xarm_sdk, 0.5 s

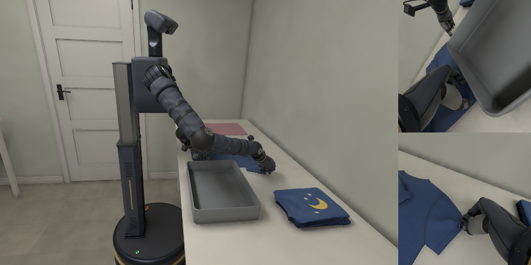R 617 -219 16, 0 38 -93, 100 1 0, 0, tips 16 39 126, 16 52 126, 6 45 63, -10 43 56, -22 42 50. L 291 -145 17, 2 17 -99, -99 14 0, 24, tips 15 -20 124, 15 -74 125, 6 -44 74, -10 -40 66, -21 -39 59. Base. Camera 135 -1159 592, 12 93 -35, 99 -12 4
right.set_servo_cartesian([617.0, -218.6, 15.6, 179.8, -22.2, 90.4])
right.set_gripper_position(0)
right.move_thumb(16.0, 38.9, 125.5)
right.move_index(16.4, 52.3, 125.9)
right.move_middle(6.3, 44.8, 62.8)
right.move_ring(-9.9, 43.4, 56.0)
right.move_little(-22.4, 41.6, 50.3)
left.set_servo_cartesian([290.9, -145.1, 17.0, 179.9, 9.8, -97.9])
left.set_gripper_position(213)
left.move_thumb(14.8, -19.9, 124.2)
left.move_index(14.6, -74.1, 125.1)
left.move_middle(6.0, -43.7, 73.9)
left.move_ring(-9.8, -40.4, 65.7)
left.move_little(-21.2, -39.2, 59.2)
base.move(0.0, 0.0, 0.0)

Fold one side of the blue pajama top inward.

right.set_servo_cartesian([617.3, -218.8, 14.5, 179.8, -22.2, 90.4])
right.move_thumb(19.0, 74.6, 107.6)
right.move_index(23.5, 20.0, 107.8)
right.move_middle(6.3, 44.8, 62.9)
right.move_ring(-10.0, 43.4, 56.0)
right.move_little(-21.7, 42.2, 50.6)
left.set_servo_cartesian([292.5, -144.5, 13.5, 179.9, 9.9, -97.9])
left.set_gripper_position(160)
left.move_thumb(15.6, -24.0, 124.1)
left.move_index(15.4, -70.1, 125.0)
left.move_ring(-9.8, -40.5, 65.8)
left.move_little(-20.9, -39.4, 59.0)
